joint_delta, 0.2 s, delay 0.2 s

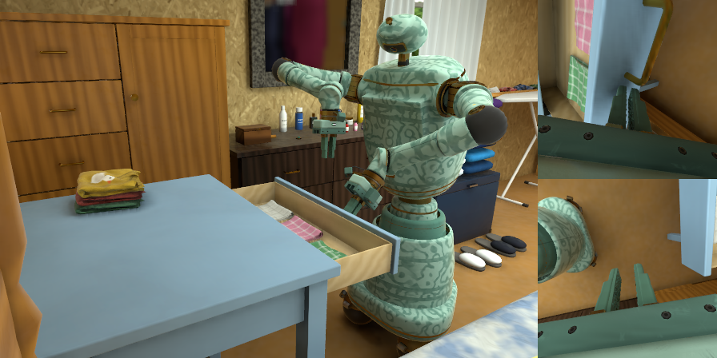R joints 123 29 -106 131 114 -83 35, 396 -69 868, 10 10 -99, 99 0 10, 20. L joints 102 47 -122 124 42 -79 36, 546 202 754, 69 0 -72, -72 1 -69, 5. Torso joints 193. Base. Camera 1266 1003 1204, -48 -82 -30, -86 51 -1

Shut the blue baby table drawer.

R499500500499499500499500 L511468502412494573459502 B500500500
